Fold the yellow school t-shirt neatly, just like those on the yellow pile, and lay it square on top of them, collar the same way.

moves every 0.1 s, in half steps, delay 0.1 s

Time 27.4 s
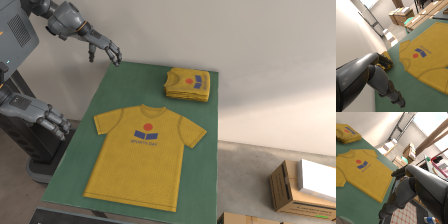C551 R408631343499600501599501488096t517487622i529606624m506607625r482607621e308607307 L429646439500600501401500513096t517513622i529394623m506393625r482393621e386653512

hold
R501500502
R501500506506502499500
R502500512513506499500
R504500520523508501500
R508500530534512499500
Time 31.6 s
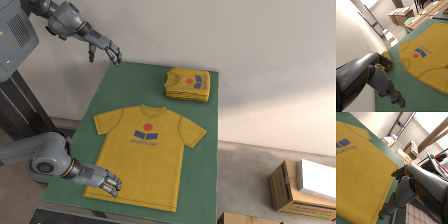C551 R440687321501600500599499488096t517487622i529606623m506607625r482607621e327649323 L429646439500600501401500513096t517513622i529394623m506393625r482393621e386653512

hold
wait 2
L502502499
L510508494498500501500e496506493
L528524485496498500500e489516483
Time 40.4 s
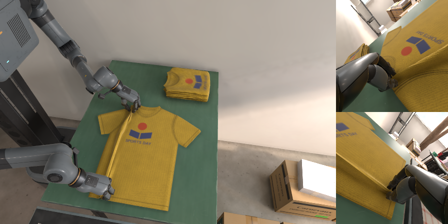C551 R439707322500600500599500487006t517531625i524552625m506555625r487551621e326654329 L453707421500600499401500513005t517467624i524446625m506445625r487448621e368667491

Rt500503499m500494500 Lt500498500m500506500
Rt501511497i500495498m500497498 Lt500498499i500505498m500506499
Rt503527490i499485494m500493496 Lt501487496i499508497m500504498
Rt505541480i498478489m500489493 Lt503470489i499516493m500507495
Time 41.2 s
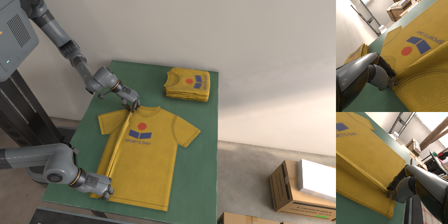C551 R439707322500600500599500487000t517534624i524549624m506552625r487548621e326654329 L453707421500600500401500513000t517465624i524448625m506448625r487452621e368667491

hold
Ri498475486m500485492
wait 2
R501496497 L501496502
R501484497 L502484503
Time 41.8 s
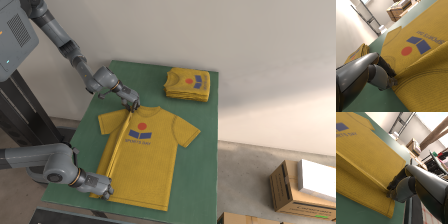C551 R439707322500600500599500487000t517535624i524550625m506552625r487548621e326654329 L453707421500600500401500513000t517465624i524448625m506448625r487452621e368667491

R503476496 L504476503
R502472499 L504470500
R504470500 L504470500
R506470499 L506468499e516494500
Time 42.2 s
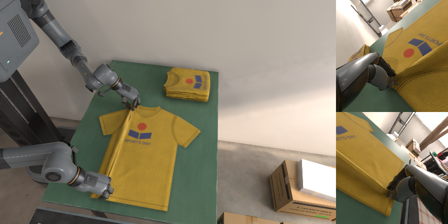C551 R439702321500600500599500487000t517535624i524550625m506553625r487548621e326653327 L454703422500600500401500513000t517465624i524448625m506448625r487452621e369667491

R510468497 L509470500
R511468499 L511470499
R511472499 L511472499e520492498
R511474499 L511474499e525490504
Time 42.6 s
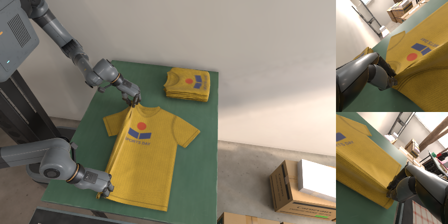C551 R441696321500600500599500487000t517535624i524550625m506553625r487548621e327652326 L456696421500600500401500512000t517465624i524448625m506448625r487452621e372666491

R512478498 L511478499
R511482499 L511482499
L506490499
R502496499
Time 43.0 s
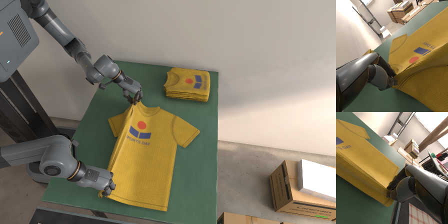C551 R443691321500600500599500487000t517535624i524550625m506553625r487548621e330651324 L458692421500600500401500512000t517465624i524448625m506448625r487452621e376664491

hold
hold
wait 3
R504490500 L504490500
R509480500 L509480500
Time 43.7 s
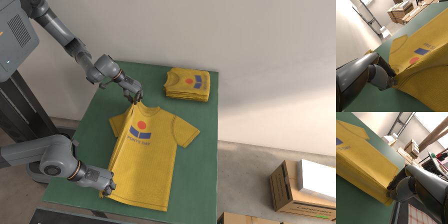C551 R444691320500600500599500487000t517535624i524550625m506553625r487548621e330650324 L458691421500600500401500512000t517465624i524448625m506448625r487452621e376664491

R513474499 L513474499
R515472498 L517472497
R519468497 L520468498
R520466496 L520466498
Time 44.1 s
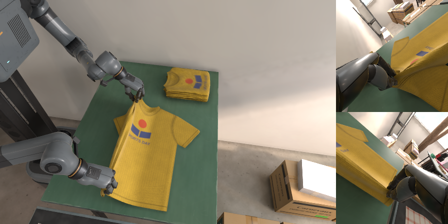C551 R446686320500600500599500487000t517535624i524550625m506553625r487548621e333649323 L461686421500600500401500512000t517465624i524448625m506448625r487452621e379663489

R523464496 L523464496e534480499
R526464497 L525464495e538476502
R529466498 L529466498e539474504
R530464497 L528466496e536476498
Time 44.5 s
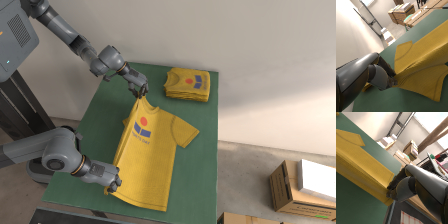C551 R451679320500600500599500487000t517535624i524550625m506553625r487548621e339647322 L466679420500600500401500512000t517465624i524448625m506448625r487452621e386659489

R529466495 L529466495
R529466495 L530468497
R532468496 L532468496
R533470498 L532470496500502500500
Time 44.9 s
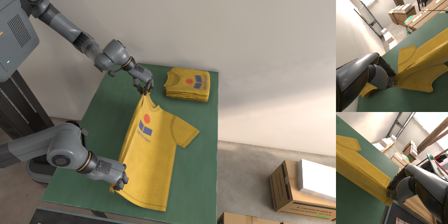C551 R458671319500600500599500487000t517535624i524550625m506553625r487548621e347644321 L472672419500600500401500512000t517465624i524448625m506448625r487452621e393654487

R532474496 L532472496
R532476496 L532474496
R530476497 L529478495
R528478496 L528480496
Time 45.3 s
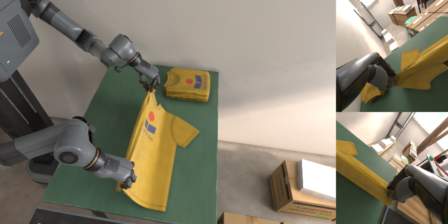C551 R465666318500600500599500487000t517535624i524550625m506553625r487548621e355641321 L480666419500600500401500513000t517465624i524448625m506448625r487452621e398650484

R523484496 L524482498
R520486498 L520486498
R511492499 L511492499
hold
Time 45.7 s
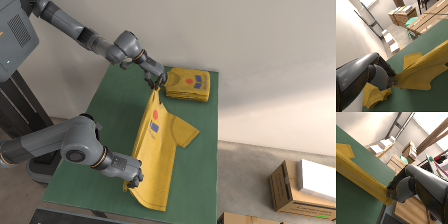C551 R470662317500600500599500487000t517535624i524550625m506553625r487548621e360639322 L485662418500600500401500513000t517465624i524448625m506448625r487452621e401646482

L500498500
R500498500
hold
hold
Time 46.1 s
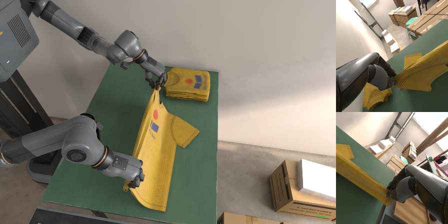C551 R471661317500600500599500487000t517535624i524550625m506553625r487548621e361638322 L485662418500600500401500513000t517465624i524448625m506448625r487452621e402645482

R498500501
hold
hold
hold
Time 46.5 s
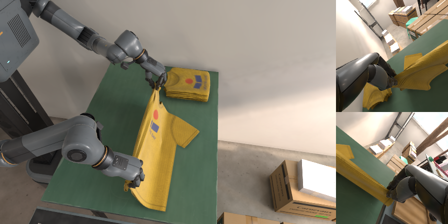C551 R471661317500600500599500487000t517535624i524550625m506553625r487548621e361638322 L486662418500600500401500513000t517465624i524448625m506448625r487452621e402645482

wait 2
R496500500500500491500 L497500502498500492500
R493502499497500483500 L492502502497500481500
R489504501496500477500 L489504504496500477500
R488504502497500474500 L488504502498498476500
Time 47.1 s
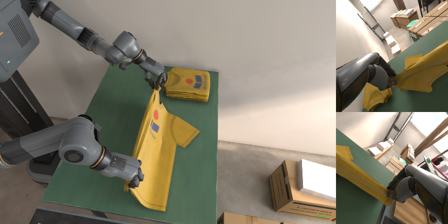C551 R471662317506600499599494487000t517535624i524550625m506553626r487548621e357640322 L485662418506600499401506513000t517465624i524448625m506448625r487452621e400648484

R488506502497500474500 L488506502498498476500
R487508501496500477500 L488508502497500474500
R485510502496500477500 L486510503495500475500
R483510503495500475500 L484510504496500477500
